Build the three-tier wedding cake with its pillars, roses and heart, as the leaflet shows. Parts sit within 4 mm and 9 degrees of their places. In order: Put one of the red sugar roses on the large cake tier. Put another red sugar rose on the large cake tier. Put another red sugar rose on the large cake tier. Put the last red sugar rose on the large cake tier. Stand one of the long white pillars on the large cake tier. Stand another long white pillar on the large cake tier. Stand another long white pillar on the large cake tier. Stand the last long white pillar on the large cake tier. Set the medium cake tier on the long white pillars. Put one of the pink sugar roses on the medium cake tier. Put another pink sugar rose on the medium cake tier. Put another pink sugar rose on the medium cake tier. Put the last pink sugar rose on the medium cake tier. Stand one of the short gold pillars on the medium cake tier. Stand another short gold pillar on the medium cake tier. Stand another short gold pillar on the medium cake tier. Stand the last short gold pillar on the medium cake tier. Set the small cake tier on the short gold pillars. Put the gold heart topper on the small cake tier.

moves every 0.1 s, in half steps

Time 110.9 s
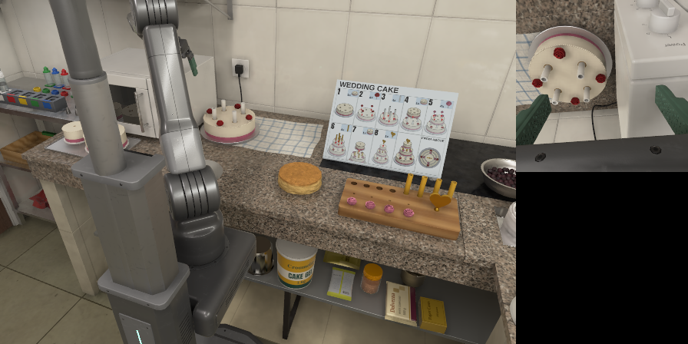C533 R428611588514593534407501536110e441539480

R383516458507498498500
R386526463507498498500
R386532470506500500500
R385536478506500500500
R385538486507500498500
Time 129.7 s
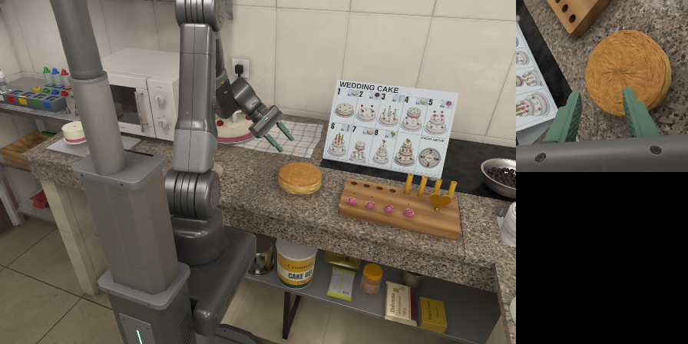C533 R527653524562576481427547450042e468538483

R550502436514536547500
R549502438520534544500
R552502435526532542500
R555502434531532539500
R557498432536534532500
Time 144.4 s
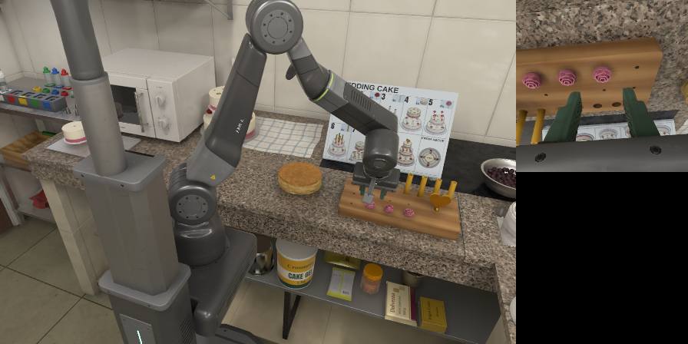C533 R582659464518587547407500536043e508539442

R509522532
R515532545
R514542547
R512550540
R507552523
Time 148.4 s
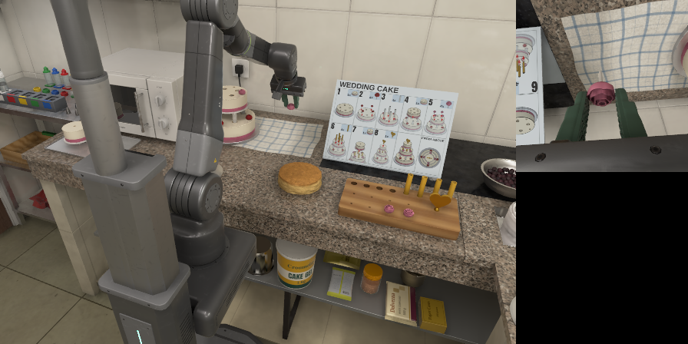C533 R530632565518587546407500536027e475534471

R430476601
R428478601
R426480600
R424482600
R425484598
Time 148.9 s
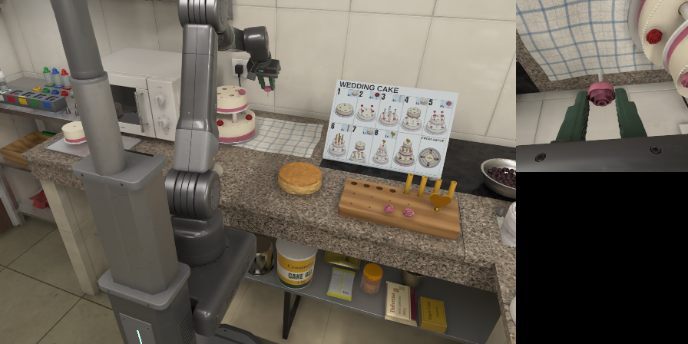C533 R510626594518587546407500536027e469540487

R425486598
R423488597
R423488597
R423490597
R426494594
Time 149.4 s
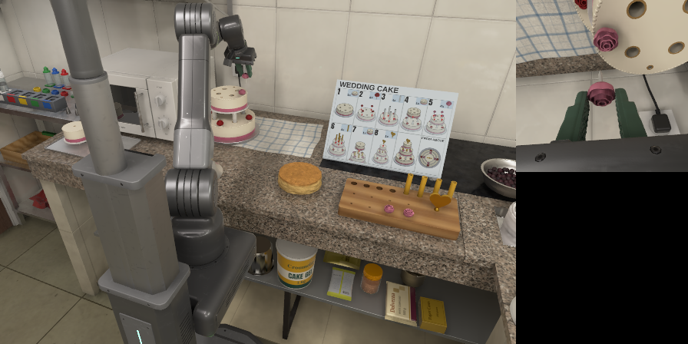C533 R488623622518587546407500536027e461553506

R437504579
R452516558
R473522531
R490522512
R499512502
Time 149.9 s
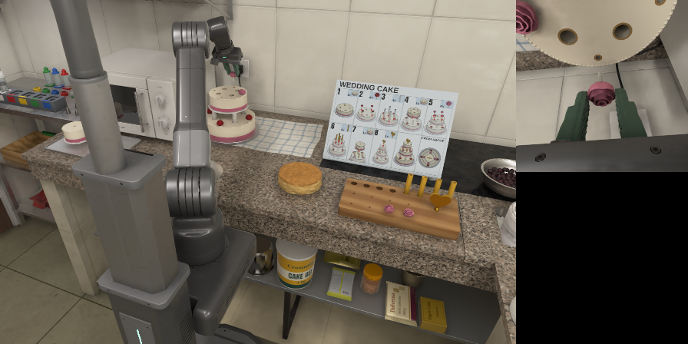C533 R477628636518587547407500536027e456565518

R501504498
hold
hold
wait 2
R504498495
R504496493
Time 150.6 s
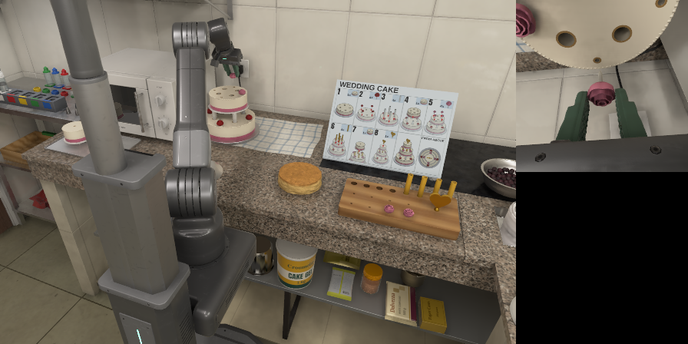C533 R477629636518587547407500536027e456565518

R504496493
hold
hold
R501500498
R501510498
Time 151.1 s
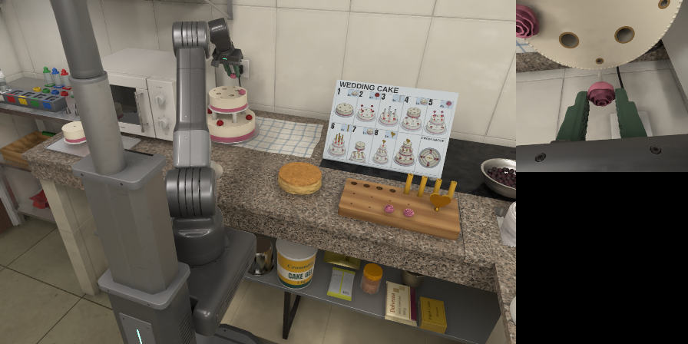C533 R477629636518587547407500536027e456565518

R503522499
R503530499
R501532498
R501530496
R501526496
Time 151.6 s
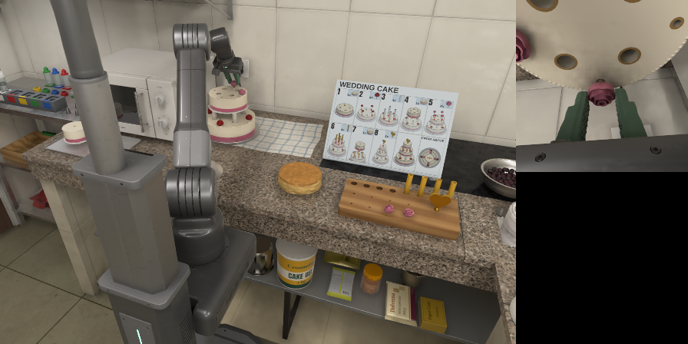C533 R477638636518587547407500536027e456566519

R501514496
hold
hold
R501498498500500500515
hold
hold
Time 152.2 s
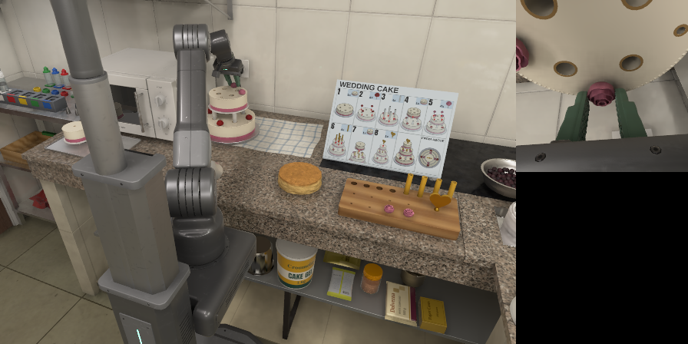C533 R477639636518587547407500536027e456567519

hold
R501496496
R501482496
R501466496
R509452486
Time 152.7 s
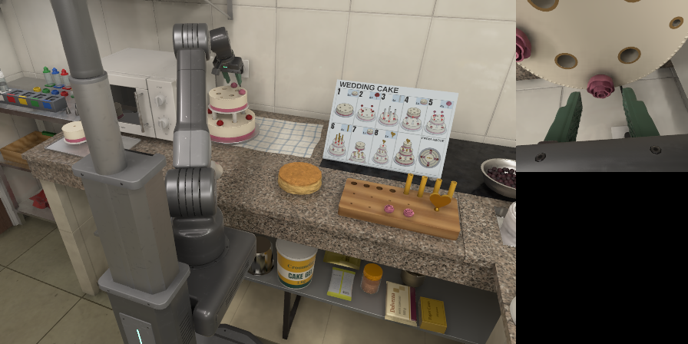C533 R477636636518587547407500536042e456566519

R519444473
R539458445
R554484416
R566502399
R570510394
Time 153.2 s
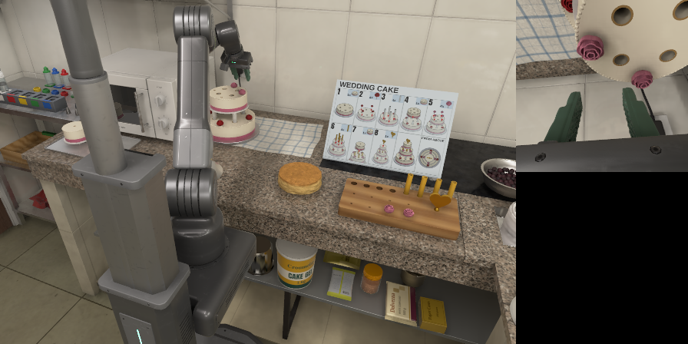C533 R487628622518586547407500536042e461552504

R570516392
R573516391
R573514391
R570514392
R570514392
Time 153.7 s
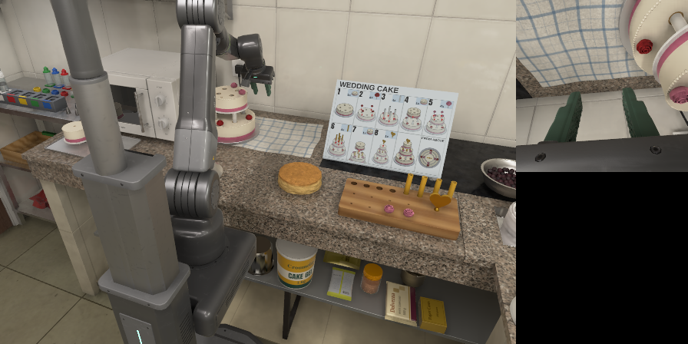C533 R506632592518586547407500536042e469539485

R571514390
R571516390
R570516392
R570514394
R570514392
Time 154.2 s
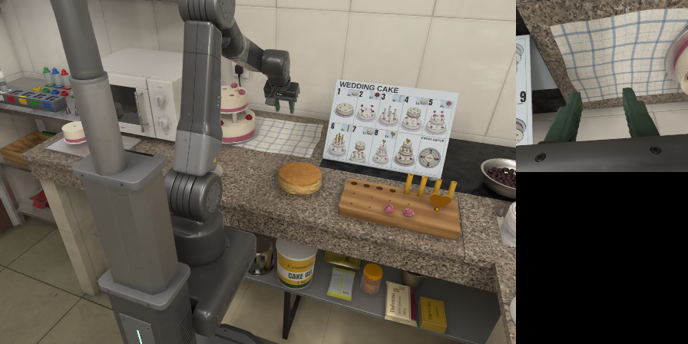C533 R528637559518586547407500536042e474533469

R570514392
R570514392
R570514392
R570516392
R570516392
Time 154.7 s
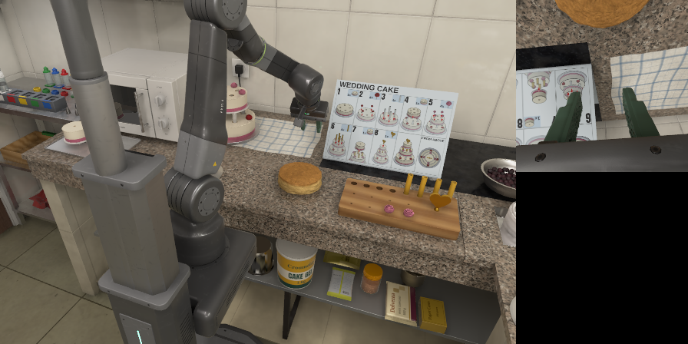C533 R548642529517586547407499536042e480531459

R570516392
R570514394
R570514394
R570516392
R570516392
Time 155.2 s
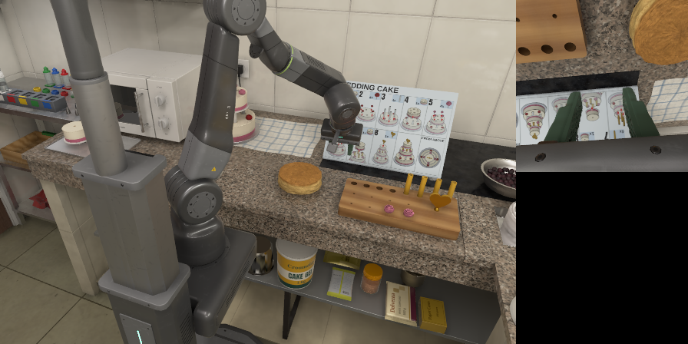C533 R567646500517586547407499536042e491533452

R571514395
R570516394
R568516394
R567516395
R559522408
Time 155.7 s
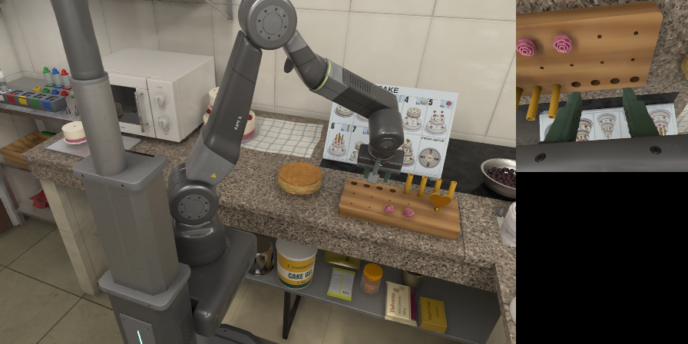C533 R587651470517586547407499536042e507538444

R547530427
R529532455
R512530481
R501518496
R498506499
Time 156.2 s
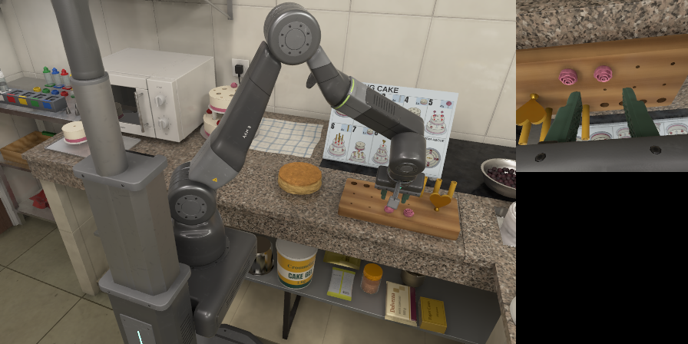C533 R595658459518587547407500536042e517543440

hold
hold
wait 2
R497498503
R494498504
hold
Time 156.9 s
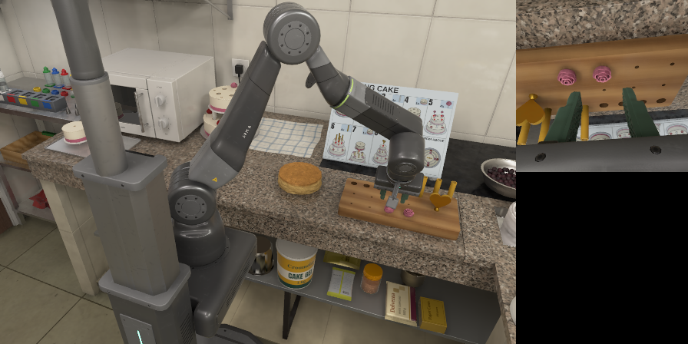C533 R594659459518587547407500536042e516543440

R496500501
hold
hold
R501504509
R507512519
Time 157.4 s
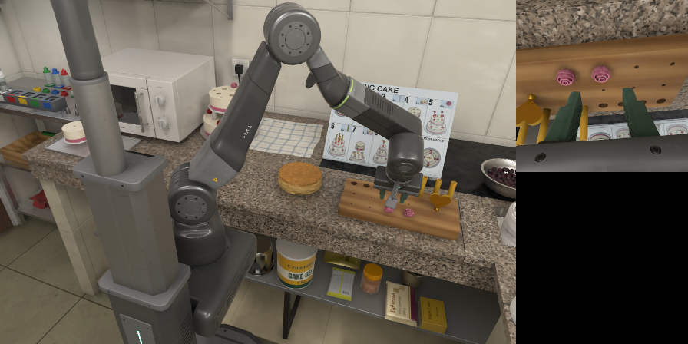C533 R595660460518587547407500536042e517543440

R512524533
R515536545
R514544547
R511550537
R507550519
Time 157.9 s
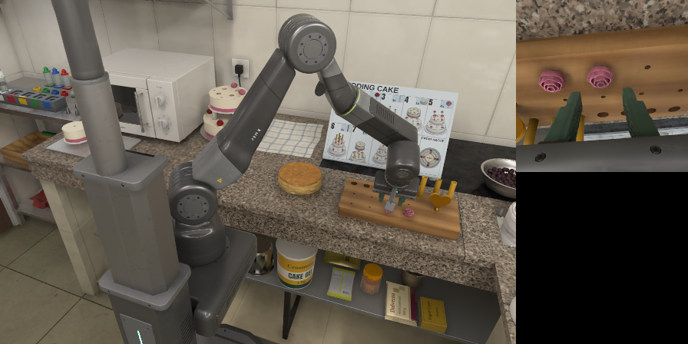C533 R599671471517587547407500536042e525549446

R501544504
R498524499
hold
hold
R498498499500500500481
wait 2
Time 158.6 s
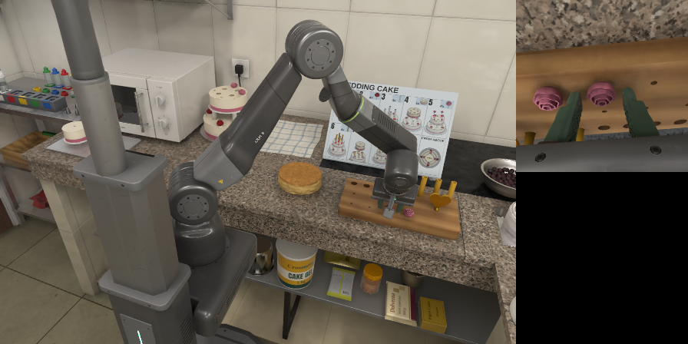C533 R599676471517587547407500536042e529552447

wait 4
R497500501500500500494
hold
hold
R498490499
R498480499
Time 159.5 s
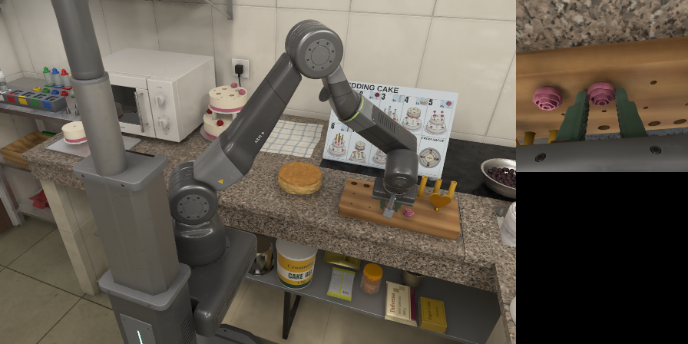C533 R599676471517587547407499536028e529552447

R498464499
R495450503
R488428513
R476412524
R456420545500498500500
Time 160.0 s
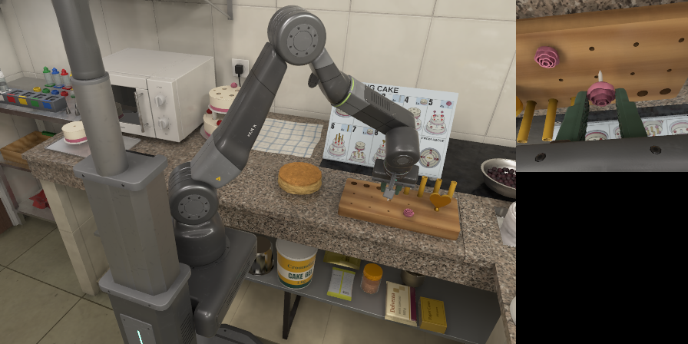C533 R597662473518587547407500536028e517544447

R437438566
R423458583500498500500
R414472592500496500500
R413480596502496501500
R413480594502496501500
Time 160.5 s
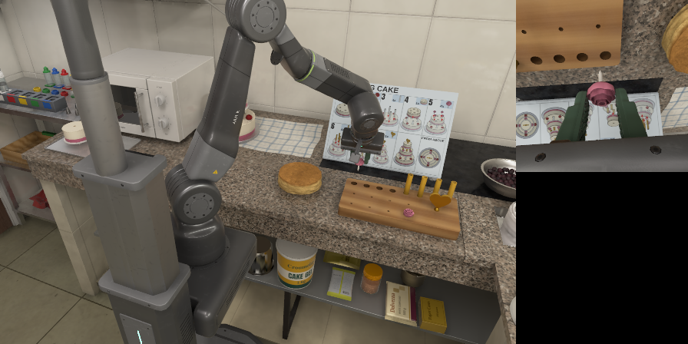C533 R576648497516587547406500533028e498535453

R411480593500494500500
R409480595500494500500
R409480595502494501500
R411480593502494501500
R413480594500494500500
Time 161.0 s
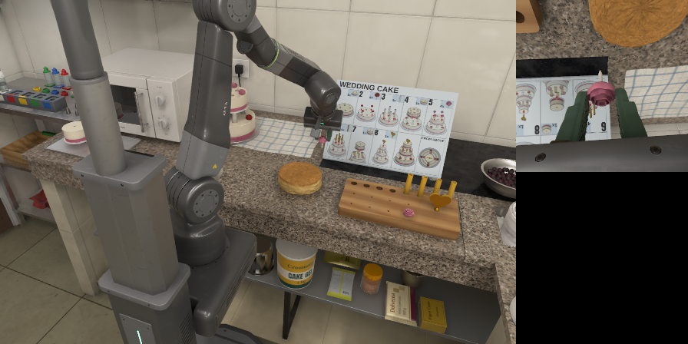C533 R552643523514587548404500529028e483532457

R411480593500494500500
R411480593502494501500
R411480593502492501500
R413480594502492501500
R413480594502494501500
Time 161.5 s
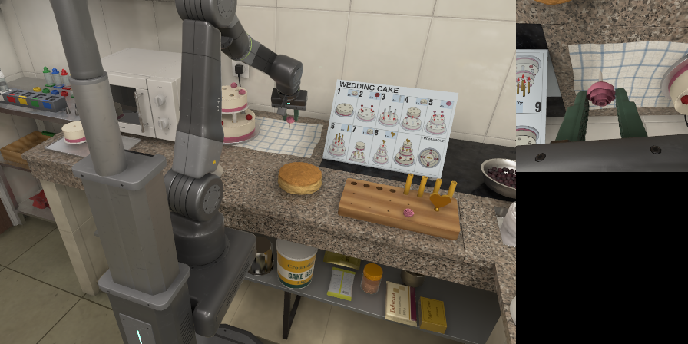C533 R527638550511587549403500523028e474531463

R411480593499494502500
R411480593499492502500
R413480594502492501500
R413480594502494501500
R411480593502494501500
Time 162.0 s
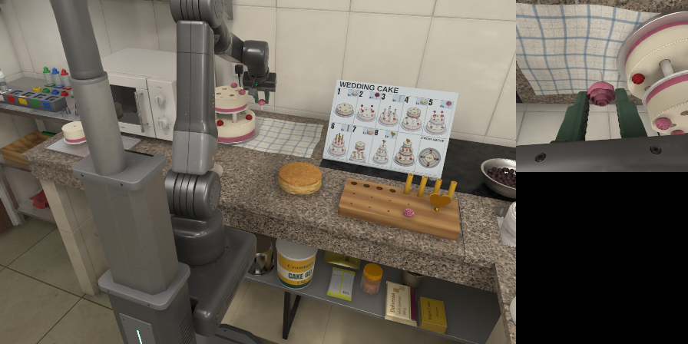C533 R503632576508587549401500517028e468534474

R414480592502494501500
R414480592
R414480592502496501500
R412480592500494500500
R414478592
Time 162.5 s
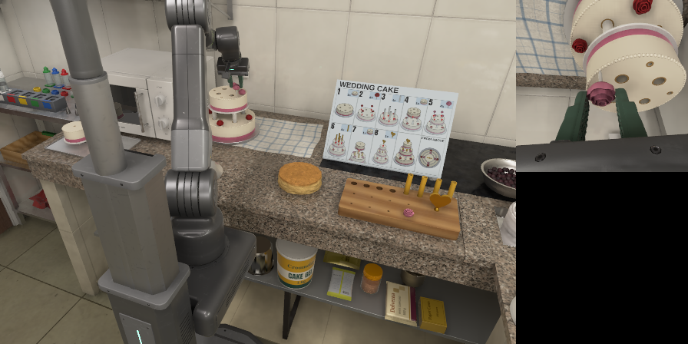C533 R479627603506587549401500512028e460542490

R414478592502496501500
R418482587
R430494574
R446506558
R468518534
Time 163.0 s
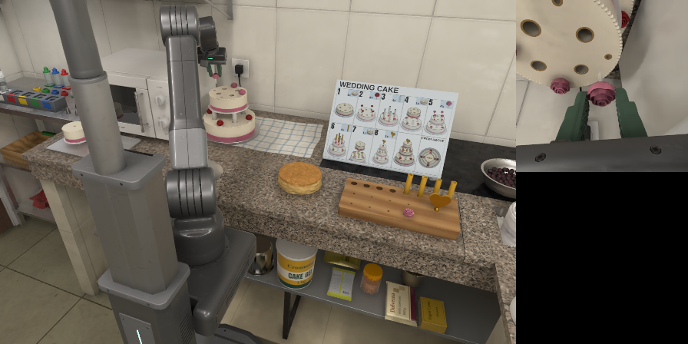C533 R458625626505587549401500511028e451554506

R488522511
R500512500
hold
hold
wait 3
R504498493
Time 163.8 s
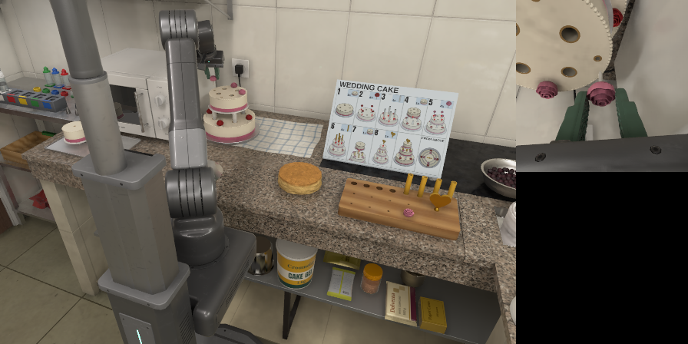C533 R456628628505587550401500511028e450556509

hold
hold
hold
R503510499
R503524499
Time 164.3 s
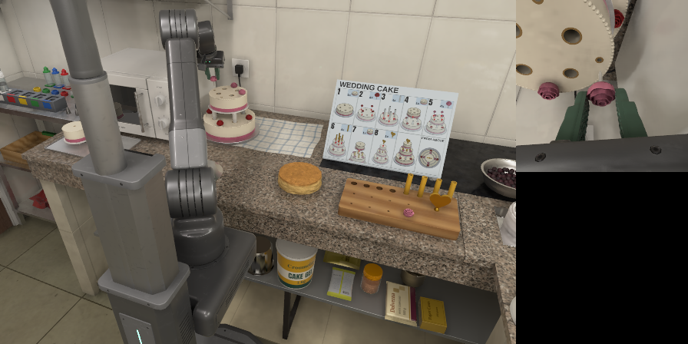C533 R457629627505587550401500511028e450556508

R503532499
R501534496
R501530496
R501524496
R501512496
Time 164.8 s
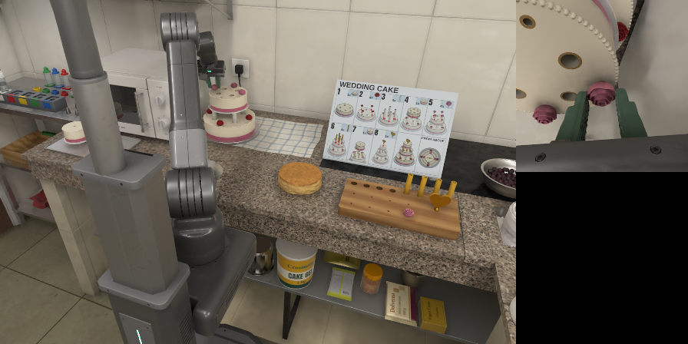C533 R457638627505587550401500511028e450558511

R501502496
hold
hold
R501498498500500500515
hold
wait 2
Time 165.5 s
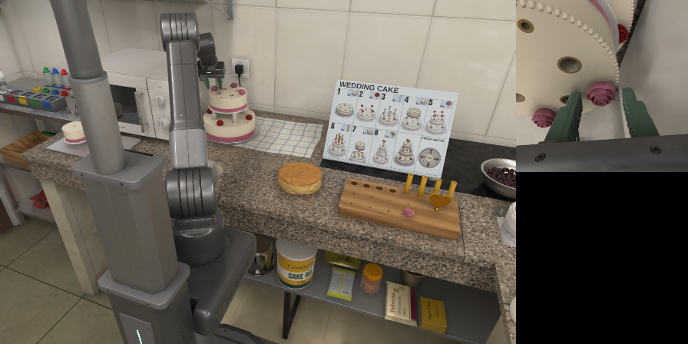C533 R457639627505587550401500511042e450558511

hold
hold
R501488496
R501472496
R507456490
R517444480
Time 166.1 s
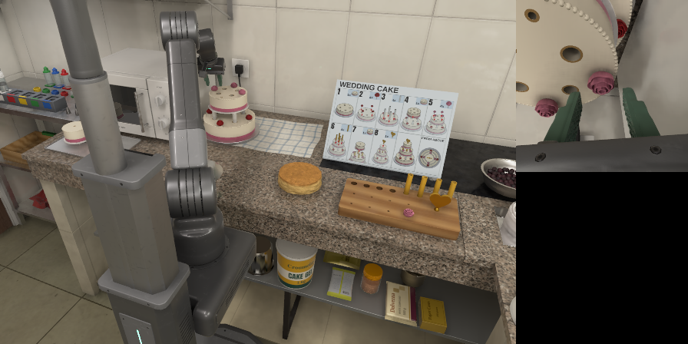C533 R457634627505587550401500511043e450556509

R537452457
R560476431
R576496413500502500500
R583508405
R586514402497502501500
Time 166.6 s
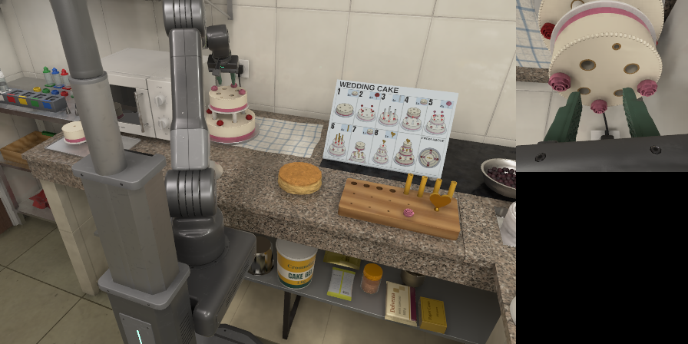C533 R474629608505587550401499511043e458544494

R588514402497504501500
R588512402498504499500
R586512402498504499500
R584514401498506499500
R584514401498506499500
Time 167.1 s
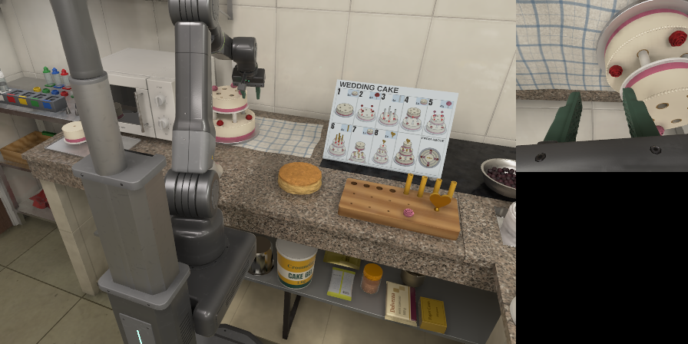C533 R498633581507587549401499515043e466535477

R585514403498506499500
R586514402496506501500
R586514402496506501500
R584514403498506499500
R584514403498506499500
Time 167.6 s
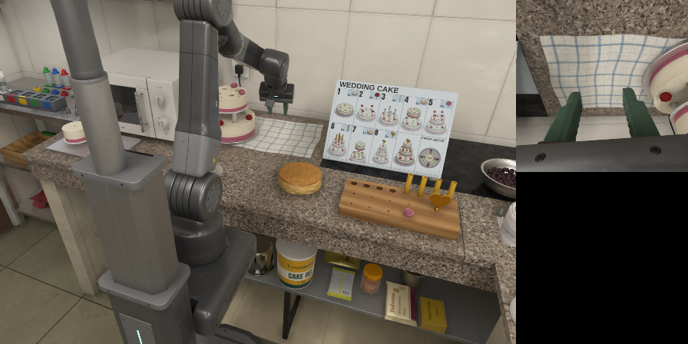C533 R519637556508588547402499520043e473532465

R586514402496506499500
R586514402496506499500
R585514403497508501500
R585514403497508501500
R585514403496506499500
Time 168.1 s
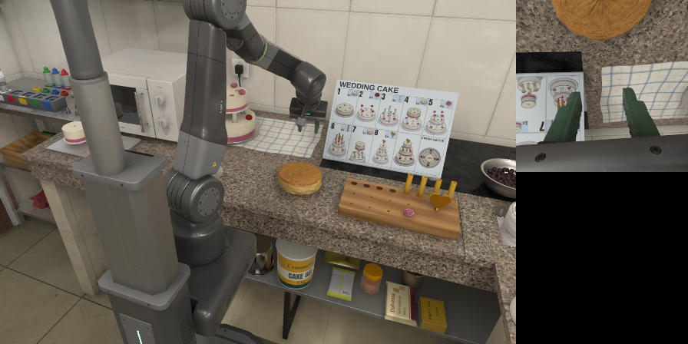C533 R545641527511589545404498526043e480531458

R584514403496506499500
R585514403496506499500
R585514403496506499500
R585516403497506501500
R585514403498504499500
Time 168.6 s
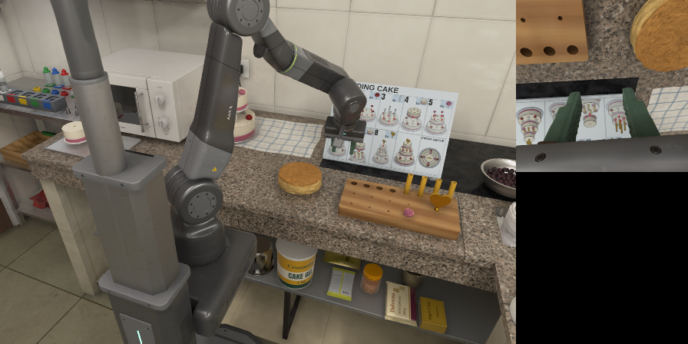C533 R569646500513590542405499531043e493534454

R584514403498504499500
R582514402498504499500
R584514403498504499500
R583514405498504499500
R583514405498504499500
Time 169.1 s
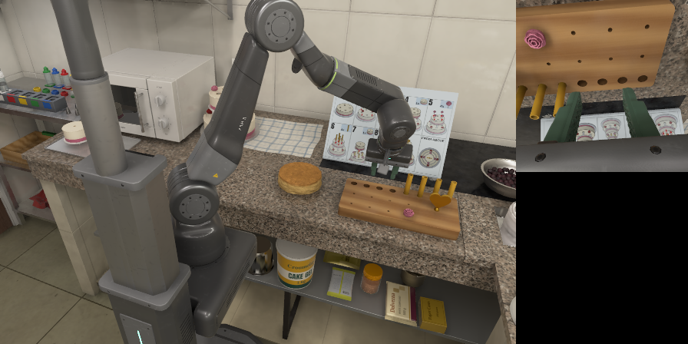C533 R591649475514590541406499534043e510540447

R574518412
R563528428
R543532451
R521532475
R504522493
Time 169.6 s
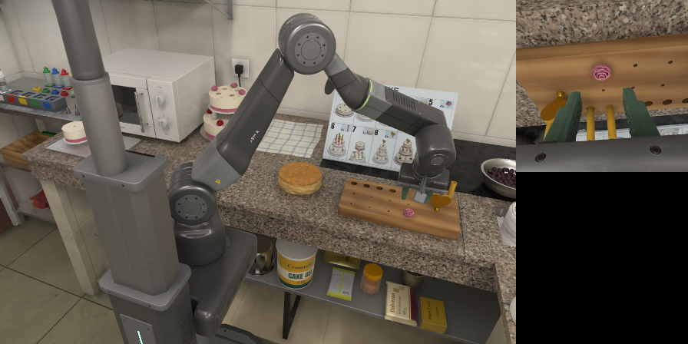C533 R608658455514590540406499535043e525548441

hold
hold
hold
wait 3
R495500503
hold
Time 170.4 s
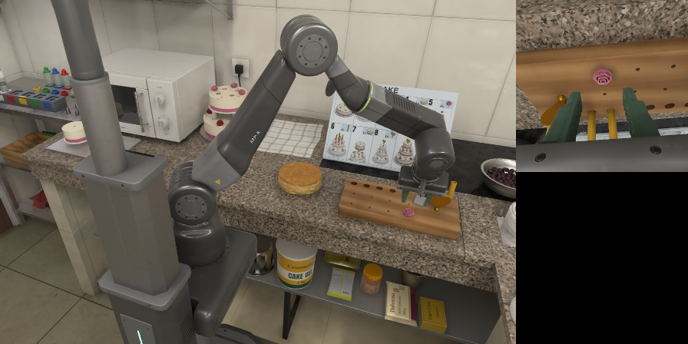C533 R608659456515591540406499535043e525549441

hold
R497498501
R499504508
R503512516
R510524528
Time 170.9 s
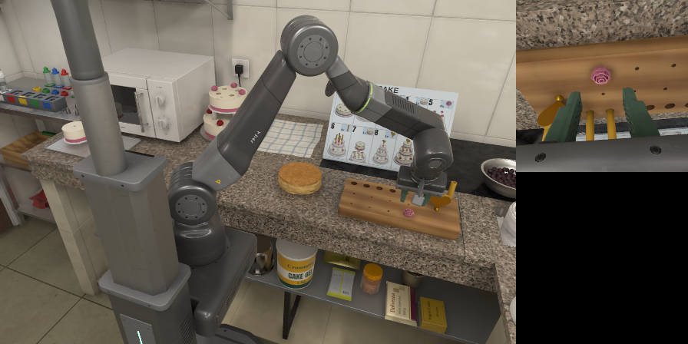C533 R608660457515591540407500535043e526549442

R513536538
R513544538498500499500
R509550530
R503550518
R499544504
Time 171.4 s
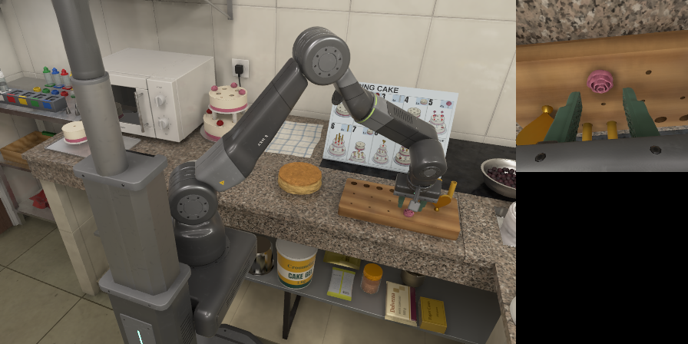C533 R612673466515591539407500535043e534556447

R498524499
R498506499
hold
R496498499500502500481
hold
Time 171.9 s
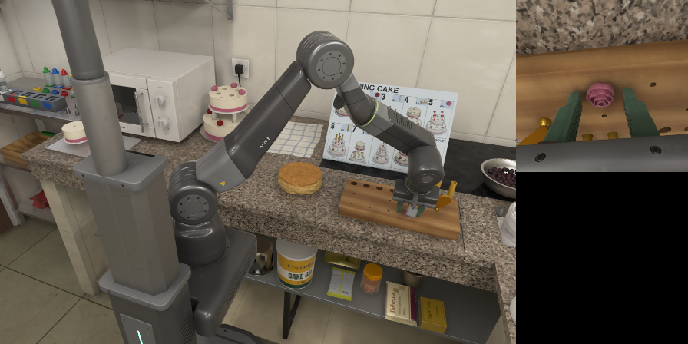C533 R611676466515591539407500536041e535558447

hold
hold
hold
hold
R497490501501500498494
R497480501
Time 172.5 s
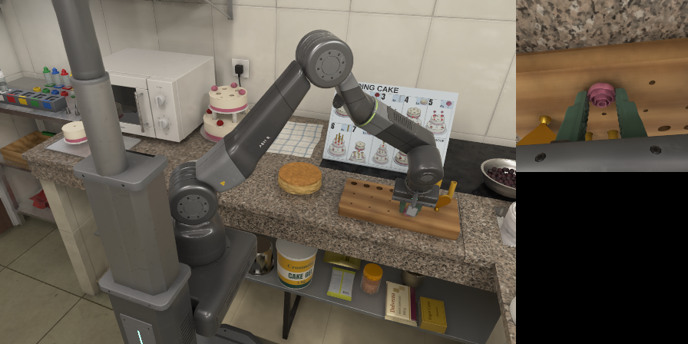C533 R611675466516591539407500536028e535557447

R498464499
R497450501
R483434513
R465428531
R437440558
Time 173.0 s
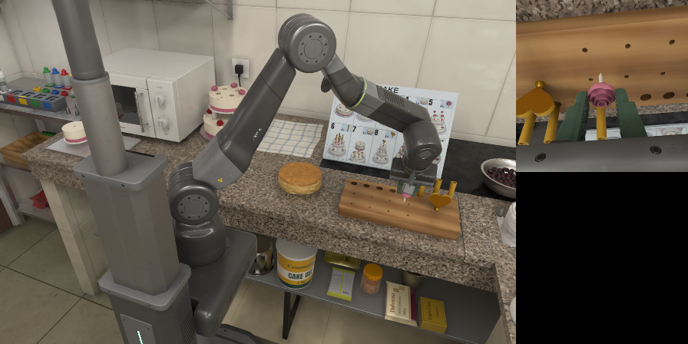C533 R608661469516591539407501536028e525549448

R418460579
R407470588499498502500
R405474587
R405474587
R406474590
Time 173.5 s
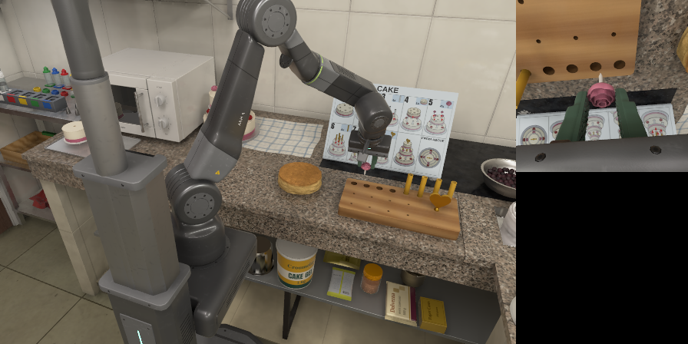C533 R581652495515591539407500536028e505539455

R404476589
R404476589
R404474589
R404474589
R404476589
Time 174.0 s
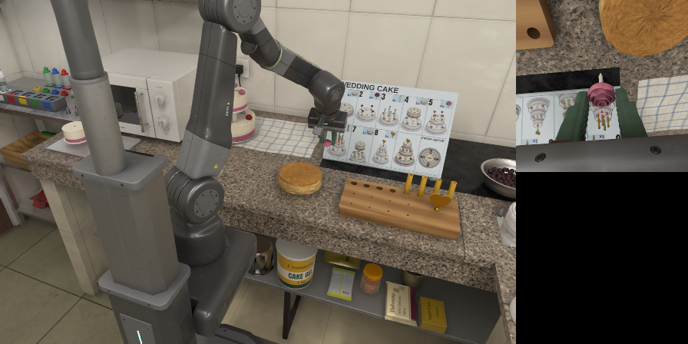C533 R558646518515591539407500536028e486533460

R405476587
R407474588
R406474590
R406476590
R404476589
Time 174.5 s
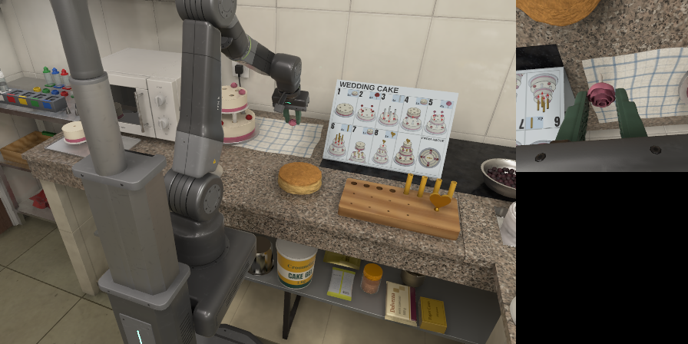C533 R529639546515591539407500536028e474532463

R405474587
R407474588
R409476588
R407476588
R407476588
